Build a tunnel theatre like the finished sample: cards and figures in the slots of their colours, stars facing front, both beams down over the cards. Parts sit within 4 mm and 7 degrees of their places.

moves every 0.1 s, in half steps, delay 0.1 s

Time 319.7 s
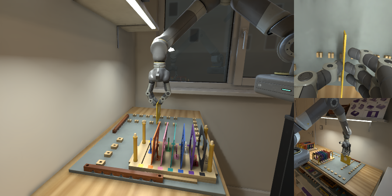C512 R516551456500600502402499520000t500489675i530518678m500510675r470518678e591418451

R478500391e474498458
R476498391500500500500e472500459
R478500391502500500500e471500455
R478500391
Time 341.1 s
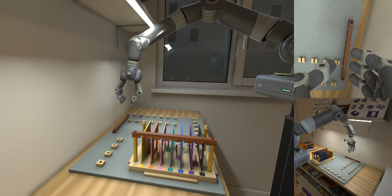C512 R474549465482598503402482512028t500473676i530524679m500524678r470525678e575439456

R479538545500508502500
R479556541
R488570526
R494570511
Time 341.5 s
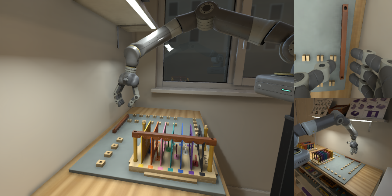C512 R470560474482598503403482516028t500473676i530524679m500524678r470525678e570449458

R499560504
R500544500
R500524500
hold
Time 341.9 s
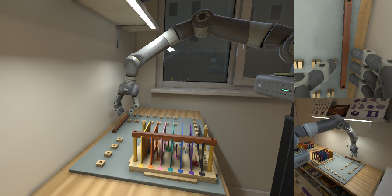C512 R469571474482598503403482515028t500473676i530524679m500524678r470525678e568455459

hold
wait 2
Rt500511500i500508500m500509500r500508500
Rt500516498
Rt500516497i500508499m500509500r500508499
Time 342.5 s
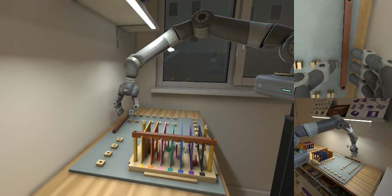C512 R470570474482598503403481515028t500477676i530527679m500528678r470528679e568455459

Rt500513497i500509500m500508500r500509500
Rm500506500
hold
hold
